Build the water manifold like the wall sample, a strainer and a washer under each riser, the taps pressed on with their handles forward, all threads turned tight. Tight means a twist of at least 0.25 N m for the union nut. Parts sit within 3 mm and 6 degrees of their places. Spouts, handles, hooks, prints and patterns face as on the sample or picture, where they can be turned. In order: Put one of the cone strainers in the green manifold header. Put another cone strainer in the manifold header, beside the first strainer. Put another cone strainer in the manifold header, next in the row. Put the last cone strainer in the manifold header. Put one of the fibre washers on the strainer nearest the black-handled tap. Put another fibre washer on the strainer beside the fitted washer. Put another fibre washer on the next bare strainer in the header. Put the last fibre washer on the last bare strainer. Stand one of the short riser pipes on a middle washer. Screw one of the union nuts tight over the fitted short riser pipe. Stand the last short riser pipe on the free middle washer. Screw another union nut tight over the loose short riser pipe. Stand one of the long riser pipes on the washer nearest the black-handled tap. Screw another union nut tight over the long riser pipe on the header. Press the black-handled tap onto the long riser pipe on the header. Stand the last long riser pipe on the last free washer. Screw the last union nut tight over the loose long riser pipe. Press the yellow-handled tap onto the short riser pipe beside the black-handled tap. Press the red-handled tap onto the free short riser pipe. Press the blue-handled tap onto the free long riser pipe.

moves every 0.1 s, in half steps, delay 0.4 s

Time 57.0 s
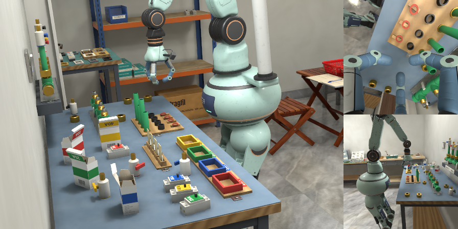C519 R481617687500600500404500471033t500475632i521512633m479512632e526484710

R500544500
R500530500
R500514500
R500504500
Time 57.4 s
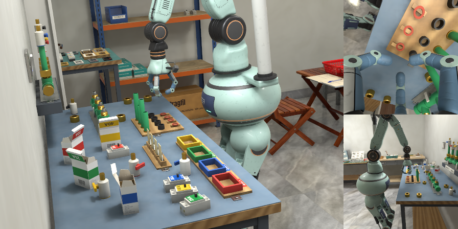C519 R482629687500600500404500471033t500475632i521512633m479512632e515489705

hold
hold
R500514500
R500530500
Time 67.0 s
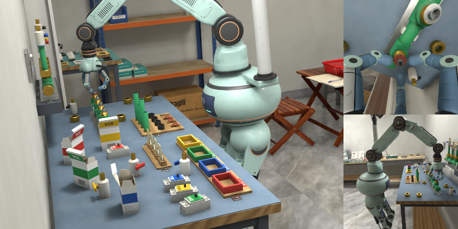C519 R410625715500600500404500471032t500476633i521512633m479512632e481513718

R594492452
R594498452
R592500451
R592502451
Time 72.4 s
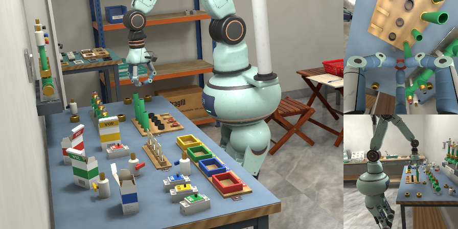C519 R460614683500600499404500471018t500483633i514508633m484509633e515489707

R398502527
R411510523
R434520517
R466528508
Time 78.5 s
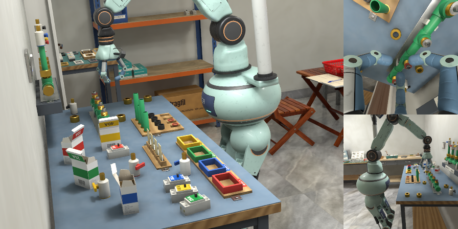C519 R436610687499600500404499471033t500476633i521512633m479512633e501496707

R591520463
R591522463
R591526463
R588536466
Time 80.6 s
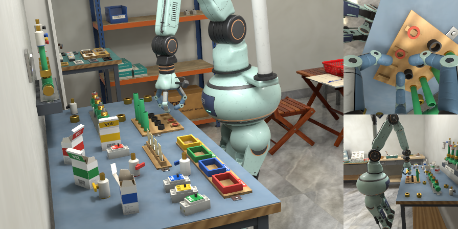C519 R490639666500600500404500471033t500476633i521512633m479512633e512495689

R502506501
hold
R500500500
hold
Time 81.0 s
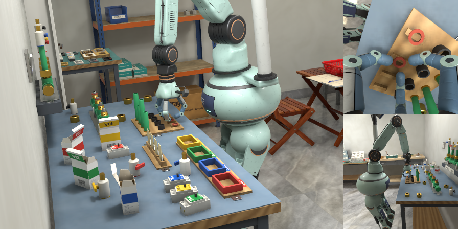C519 R490647665500600500404500471033t500476633i521512633m479512633e506501684

Rt500505500i495498500m505498500
hold
Rt500505500i495498500m505498500
Rt500504500i495497500m505497500
Rt500503500i495497500m504497500
Rt500504500i495497500m505497500
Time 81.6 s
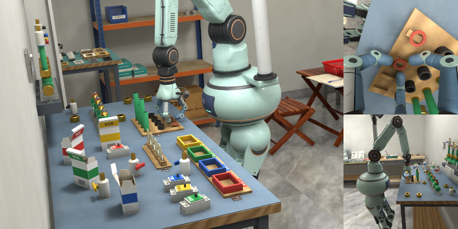C519 R490648665500600500404500471031t500477633i520511633m480511633e506502683

Rt500500499i499499499m502499499
Rt500502497i496498496m505497496
Rt500503497i495497496
hold
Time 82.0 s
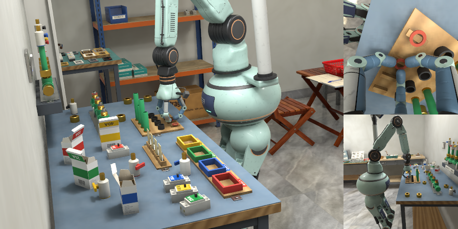C519 R490648665500600500404500471018t500482633i514508633m485509633e506502683

R500496500
R500488500
R498472499
R496454501
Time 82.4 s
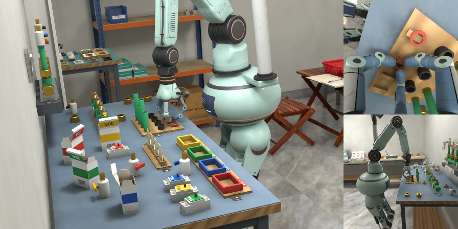C519 R490648665500600500404500471018t500482633i514508633m486508633e506502683

R489436503
R479420502
R461412503
R446420506
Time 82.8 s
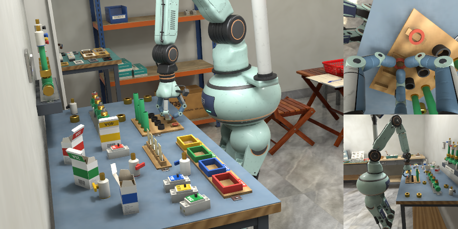C519 R490645665500600500404500471018t500482633i514508633m486508633e508499685

R426434509
R414450509
R405468509
R398482511
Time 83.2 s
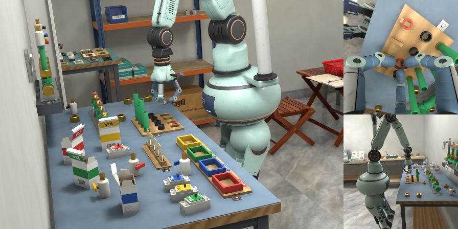C519 R485628666500600499404500471018t500482633i514508633m486508633e517490696

R396494512
R398500511
R398504511
R398504511
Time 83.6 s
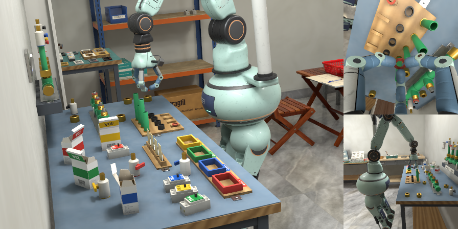C519 R467616668500600499404500471018t500482633i514508633m486508633e516490700

R402504512
R411504510
R433506507
R461512505
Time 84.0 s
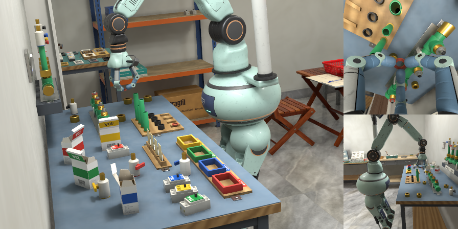C519 R444615670501600499404501470018t500482633i514508633m486508633e503497699

R483512501
R494506500
R500502500
hold
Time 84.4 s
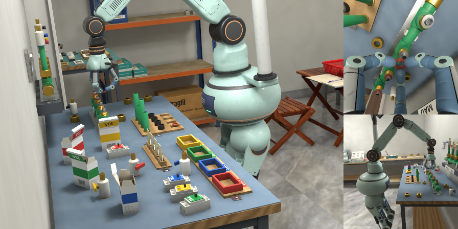C519 R425616672501600499404501471018t500482633i514508633m486508633e492506699

hold
R500502500
R499506502
R498510501
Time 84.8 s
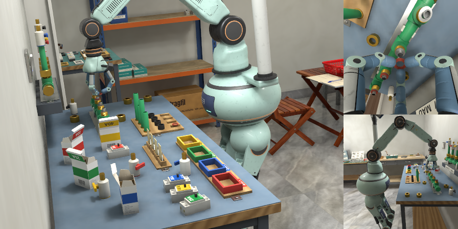C519 R423618672500600499404500471018t500482633i514508633m486508633e490507699

R498510499
R500510500i496497497m504496497
R502510501
R500510500
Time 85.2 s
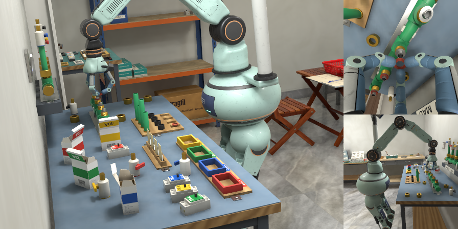C519 R423619673500600499404500471018t500482633i514508633m486508633e490508699

R500510500
R500512500
R500512500
R500510500
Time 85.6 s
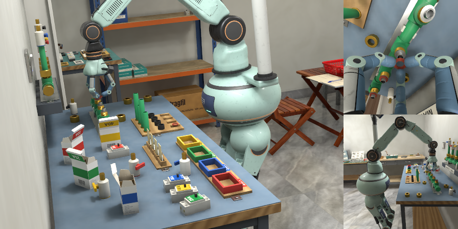C519 R423621673500600499404500471018t500482633i514508633m486508633e489509698

R500508500
R500510500
R500510500
R500510500
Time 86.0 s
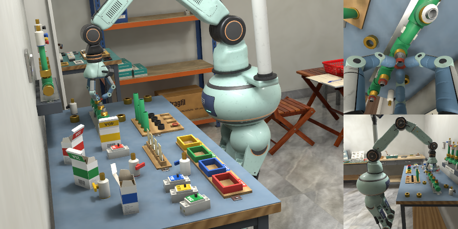C519 R423624673500600499404500471018t500482633i514508633m485507633e488510698

R500510500
R500512500
R500512500
R500510500
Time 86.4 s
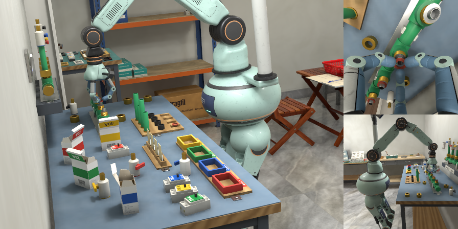C519 R423626673500600499404500471018t500482633i514508633m485507633e487511698

R500508500
R500506500
R500500500
hold
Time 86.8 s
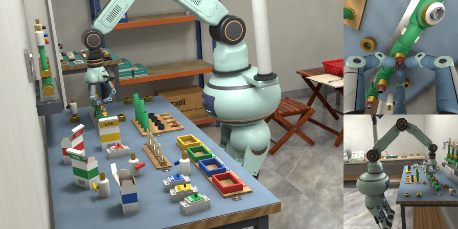C519 R423628673500600499404500471018t500482633i514508633m485507633e486512697

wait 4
Rt500502498i497498498m503499498
Rt500501500i499500500m501500500
Rt500498500i501501500m499501500
Rt500496500i503502500m497502500
R500500500t500493500i507504500m493504500
Rt500496500
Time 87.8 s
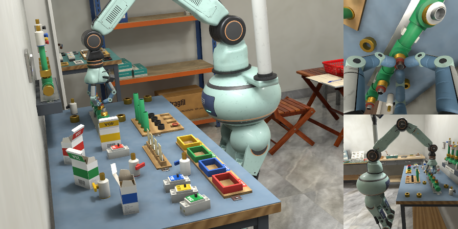C519 R423629673500600499404500471018t500482633i515507633m485507633e486512697

Ri504503500m496503500
hold
Ri500501500m500501500
hold
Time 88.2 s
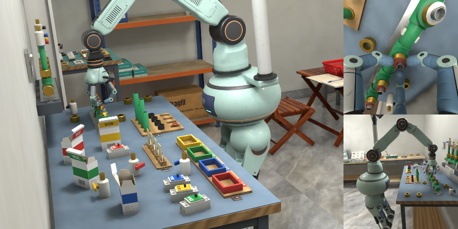C519 R423629673500600499404500471028t500476633i519510633m481510633e486512697

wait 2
R500496500
R500482500
R504466499
R518448495
R541440488
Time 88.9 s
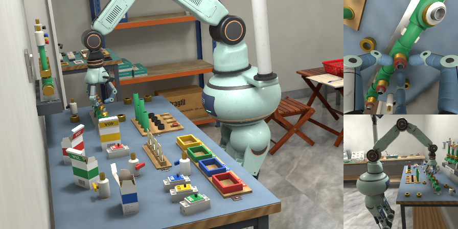C519 R423629673500600499404500471033t500476633i521512633m479512633e486512697

R569450479
R590468473
R597484471
R601494472
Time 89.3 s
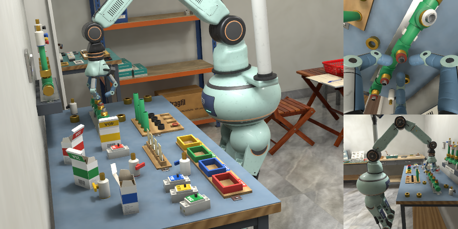C519 R425620672500600499404500471033t500476633i521512633m479512633e490508698

R601500472
R603502471
R601504470
R601506470
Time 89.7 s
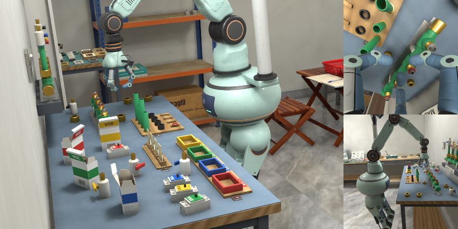C519 R445614666499600499404499471033t500476633i521512633m479512633e503497698

R601514472
R596526473
R589544475
R576560477
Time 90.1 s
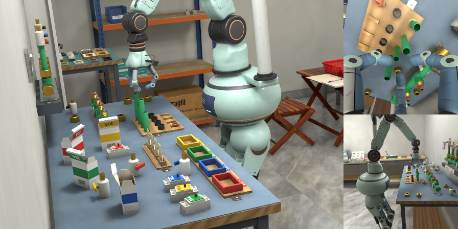C519 R468614660499600500404499471033t500476633i521512633m479512633e515491697

R551570484
R530568490
R514554496
R504534499
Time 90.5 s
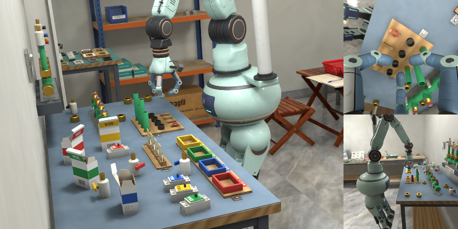C519 R488622654499600500404499471033t500476633i521512633m479512633e522489694

R502516501
hold
hold
hold
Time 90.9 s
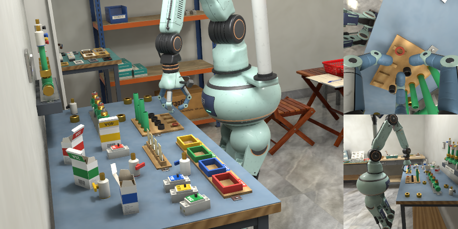C519 R494635652500600500404500471033t500476633i521512633m479512633e517495685

R498514501
R498530501
R498542499
R500544500
R500536500
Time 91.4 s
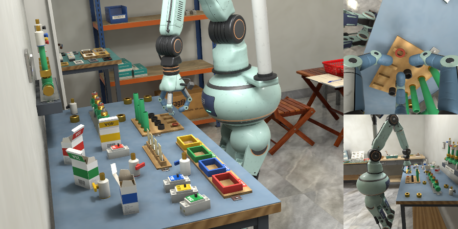C519 R494636652500600500404500471033t500476633i521512633m479512633e516496683

R500524500
hold
R500502500
hold
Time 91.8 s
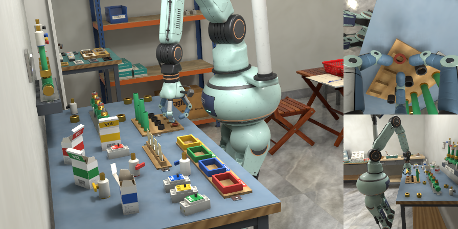C519 R494645653500600500404500471033t500476633i521512633m479512633e512501678

hold
Rt500505500i496497500m504497500
hold
Rt500505500i495497500m505498500
Rt500503500i495497500m505498500
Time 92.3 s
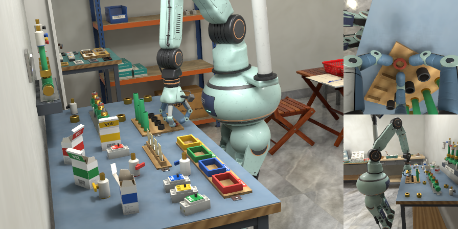C519 R494648653500600500404500471033t500476633i521512633m479512633e510503676

Rt500503500i495498500m505498500
Rt500504500i495497500m504497500
Rt500500499i499499499m501499499
Rt500501498i496498497m504498497
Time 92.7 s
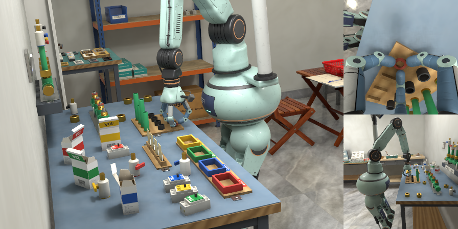C519 R494648653500600500404500471022t500481633i517509633m483510633e510503676

Rt500503497i495497496m505497496
hold
R500496500
R500486500
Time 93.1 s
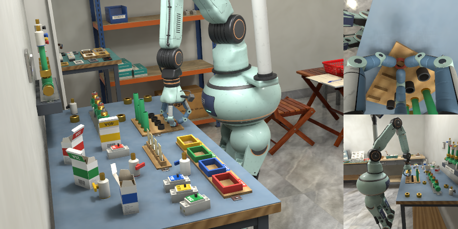C519 R494648653500600500404500471018t500482633i514508634m486508633e510503676

R498470499t500503498
R496454501
R489436501
R479418500
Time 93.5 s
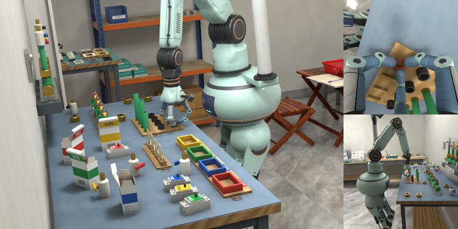C519 R494647653500600500404500471018t500482633i514508633m486508633e510503677

R465412500
R448416499
R429428499
R415446497
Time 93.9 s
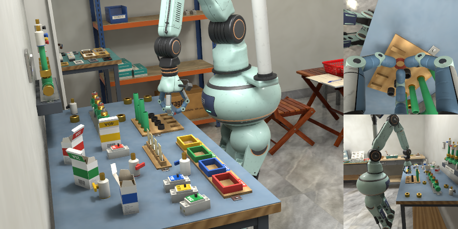C519 R492635653500600499404500471018t500482633i514508633m486508633e515496683

R405464496
R398478498
R398490498
R398494498
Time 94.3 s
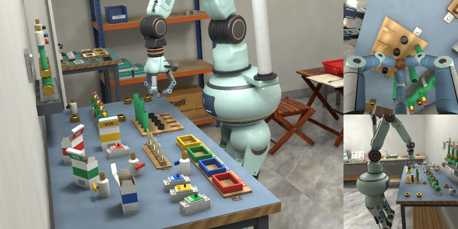C519 R480618652500600499404500471018t500482633i514508633m486508633e520490693

R396496497
R398498498
R403504497
R415512497
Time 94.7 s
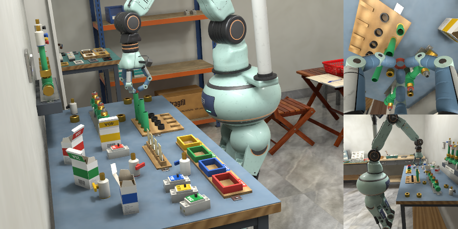C519 R457613652501600499404501471018t500482633i514508633m486508633e511494693

R437520500
R469526499
R492522500
R500512500
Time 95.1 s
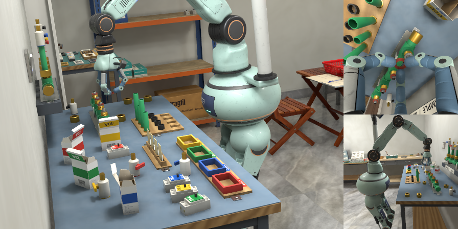C519 R436613651501600499404501471018t500482633i514508633m486508633e499503690

hold
hold
R502502501
R501506502
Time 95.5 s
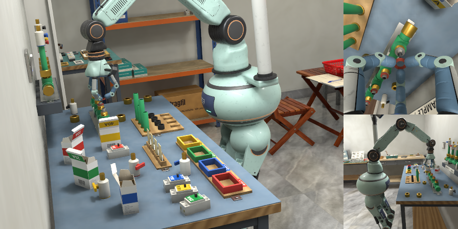C519 R429618651500600499404500471018t500482633i514508633m486508633e493509689

R499510502
R500510500
R500510500
R500510500
R500510500
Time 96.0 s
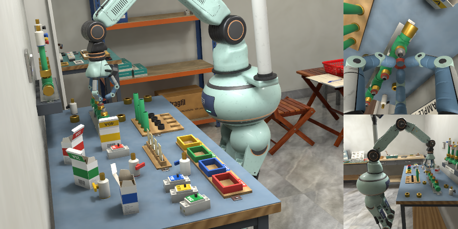C519 R429619651500600499404500471018t500482633i514508633m486508633e492510689

R500510500t500502499i495496496m506498496
R500512500
R500512500
R500510500t500502499i496498497m503499498
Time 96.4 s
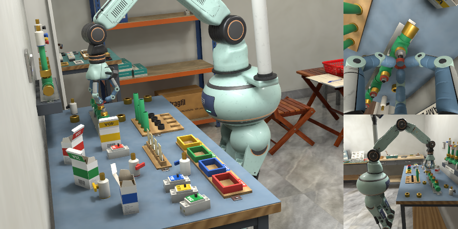C519 R429621651500600499404500471018t500482633i514508633m486508633e492510688

R500510500
R500510500
R500510500
R500510500
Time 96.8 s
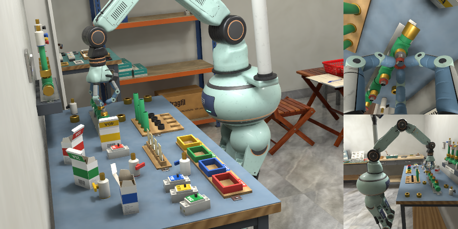C519 R429623651500600499404500471018t500481633i515507633m486508632e491512688

R500510500
R500510500
R500510500
R500510500
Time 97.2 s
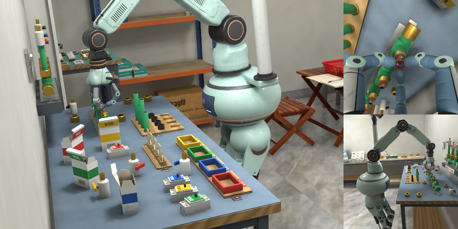C519 R429625651500600499404500471018t500481633i514507633m486508632e490513687

R500510500
R500508500
R500500500
Rm504498498
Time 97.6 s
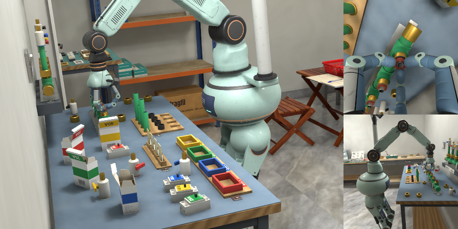C519 R429628651500600499404500471018t500481633i514507633m486508632e489514687

hold
hold
hold
hold
